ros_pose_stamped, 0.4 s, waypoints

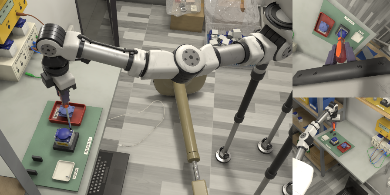R 939 -14 261, 6 -2 -100, -35 94 -4, 22. Base. Camera 883 662 1066, -18 -59 -79, -96 29 0
pose: {position: {x: 0.9390, y: -0.0140, z: 0.2609}, orientation: {x: -0.176, y: 0.984, z: -0.014, w: 0.026}}
gripper: {position: 0.0223}
base: {forward: 0.0000, left: 0.0000, turn_left: 0.000}

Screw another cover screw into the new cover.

pose: {position: {x: 0.9380, y: -0.0122, z: 0.2608}, orientation: {x: -0.586, y: 0.810, z: -0.025, w: 0.019}}
gripper: {position: 0.0003}
